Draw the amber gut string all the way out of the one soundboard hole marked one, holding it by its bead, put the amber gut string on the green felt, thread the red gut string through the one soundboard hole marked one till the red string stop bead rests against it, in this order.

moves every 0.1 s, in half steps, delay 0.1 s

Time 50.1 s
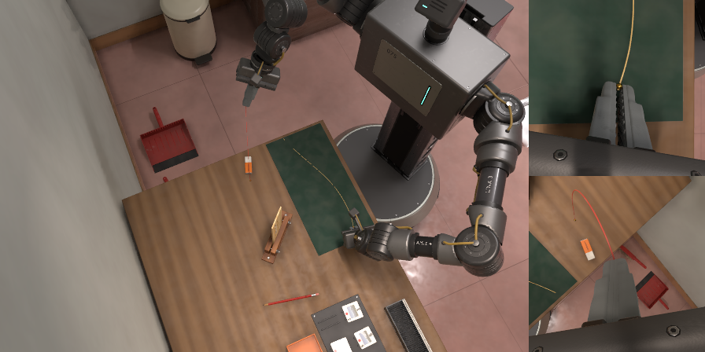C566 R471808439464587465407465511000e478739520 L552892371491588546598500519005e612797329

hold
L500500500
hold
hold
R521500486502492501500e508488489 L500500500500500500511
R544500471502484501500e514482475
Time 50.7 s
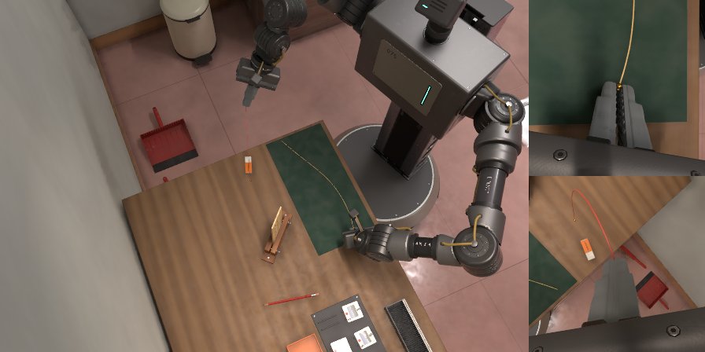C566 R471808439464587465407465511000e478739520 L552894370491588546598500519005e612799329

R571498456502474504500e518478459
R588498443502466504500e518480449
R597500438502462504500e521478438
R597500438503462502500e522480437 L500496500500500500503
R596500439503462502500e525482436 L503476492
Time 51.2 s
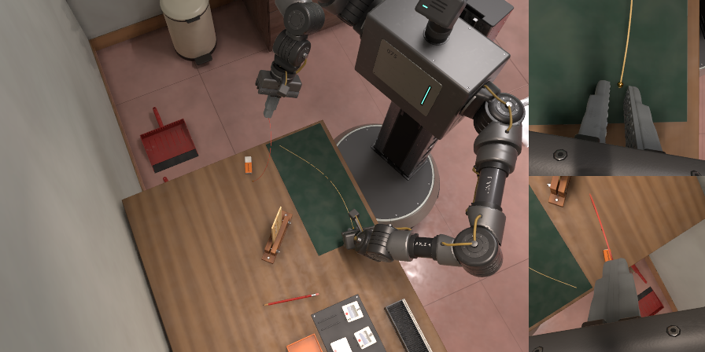C566 R491808426471586458408462486000e484732506 L552894370491588546598500519019e612798329

R596500439502462504500e528486436 L506452485500500500505
R594500438500464503500e528490433 L506426472
R592500431500462503500e528494429 L502408464502498501500
R581502426502464504500e530500427 L486402455508494503500
R572506417501466506500e533506422 L473404450516490505505
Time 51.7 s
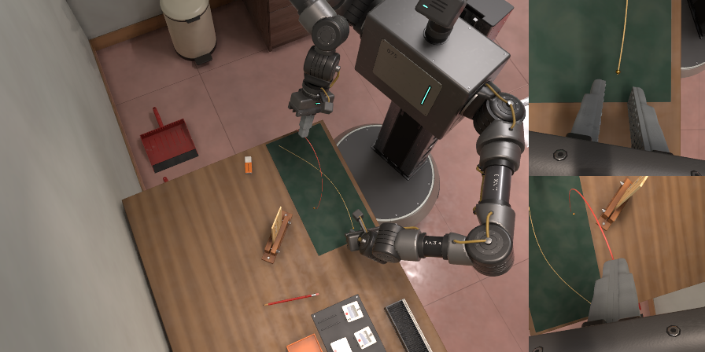C566 R512808412482586453418460459000e490730492 L553880365490588546598501520024e616790328

R560508407498470506500e534510418 L461408446520488507500
R550508400497474508500e537512418 L456412442520486507500
R541510398496476509500e537518420 L453416442520486507500
R537510398496476509500e538524423 L452414444521486508504
R533508397496476509500e537526428 L452414444520486507500
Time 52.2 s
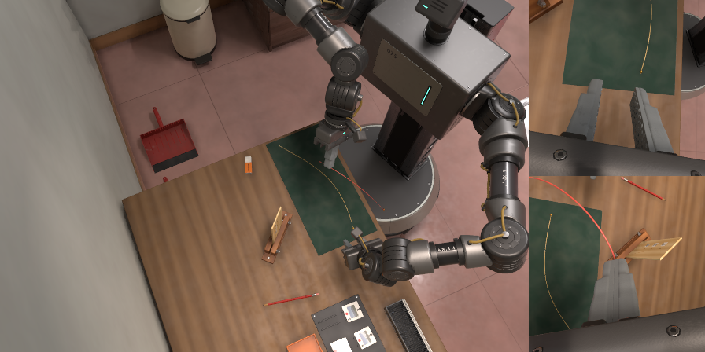C566 R529811386489585449435455439000e502734467 L543855350478578558595503532033e619780329

R531510396496476509500e541528428 L450414443520486507500
R531512396496476509500e546530432 L452416444520488507500
R530512397496474509500e546532435 L452416444520488507504
R519524402496472512500 L452414441518486509500
R501538416498474513500 L452416441518486509500
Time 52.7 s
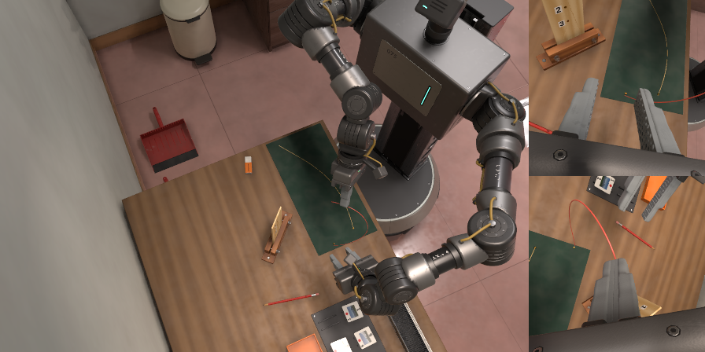C566 R537813362494583445452449428000e512740453 L532835336467566567591502542037e610775333

R470560447501482516500 L450416443520486507500
R443576482504492515500 L449416444520486507504
R426582512505500516500 L458432453515488506500
R421578528505502514500e468526499 L470452467512492504500e459540514
R423574532505502514500 L485476484e480528507
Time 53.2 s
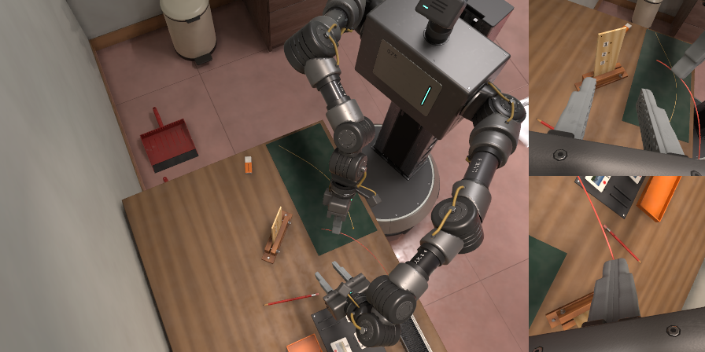C566 R527831352489584447469446421000e511752444 L520812321454552572585501553041e590779341

R428572533506500512500 Le496512499
R438564529506500512500 L501502498502498501500
R444552525
R456540519502502504500
R461534518
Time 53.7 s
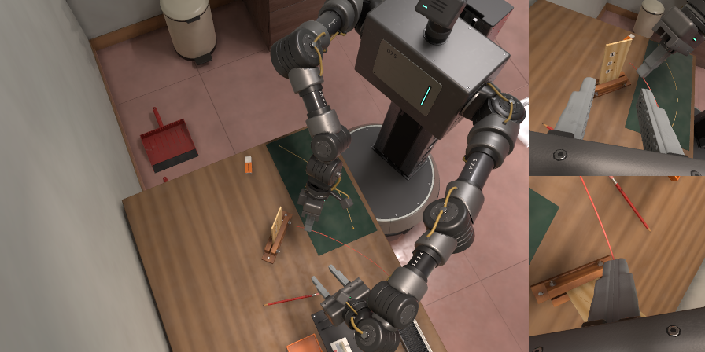C566 R510847359482585450474447420000e503759445 L519810320453550573584500554041e591781340

R470524513500500500500
R477516510
R488508506
hold
hold
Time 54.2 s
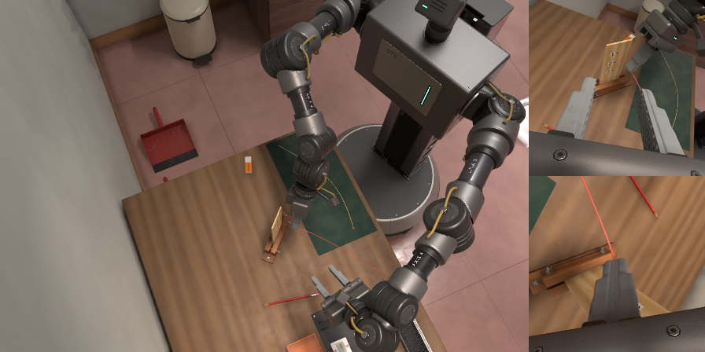C566 R504852361482585450474447419000e499761446 L519810320453550573584500554041e590781340

hold
R500500500
hold
R497500500500500503500
R489498504504502511500
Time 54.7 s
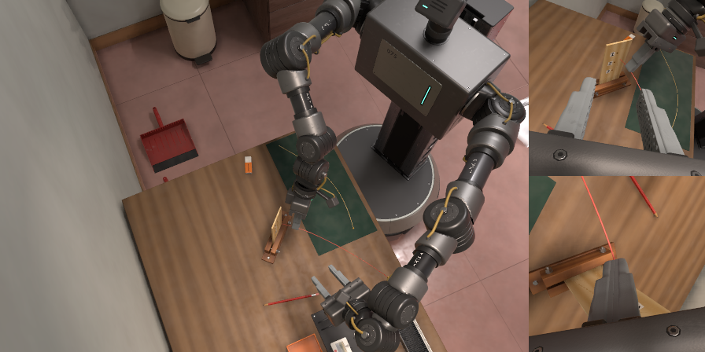C566 R504852361482585450474447419000e499761446 L519810320453550573584500554041e590781340

R481498508508504519500e516504485
R485498506506504515500
hold
L499500502
hold
